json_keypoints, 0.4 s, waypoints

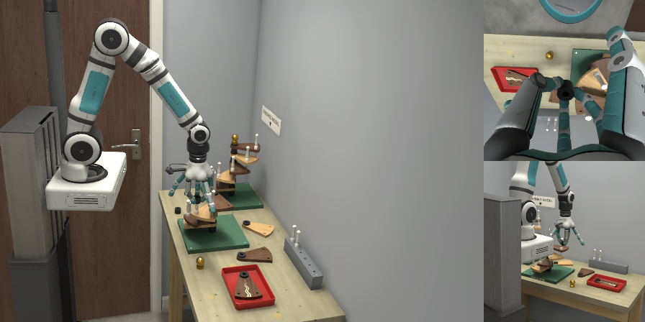R 428 55 234, 0 0 -100, 64 77 0, 21, tips 0 -15 146, 92 -30 144, 12 17 146, -12 16 146, -98 -32 141. Base. Camera 409 -1472 1017, 10 92 -38, 99 -8 7
{"arm": {"points": [427.4, 54.7, 354.1, 414.9, 38.8, 234.0, 441.0, 70.3, 234.1], "thumb": [0.0, -15.3, 146.2], "index": [92.0, -29.8, 143.8], "middle": [11.9, 17.0, 145.8], "ring": [-11.8, 15.6, 146.4], "little": [-97.9, -31.9, 141.4]}, "base": [0.0, 0.0, 0.000]}

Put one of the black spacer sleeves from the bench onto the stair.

{"arm": {"points": [457.8, 141.3, 399.6, 451.7, 130.0, 279.6, 464.1, 153.1, 279.7], "thumb": [0.0, 4.2, 134.1], "index": [89.1, -28.8, 144.8], "middle": [0.3, 2.7, 135.9], "ring": [1.0, -0.5, 134.5], "little": [-100.2, -32.6, 140.3]}, "base": [0.0, 0.1, 0.000]}
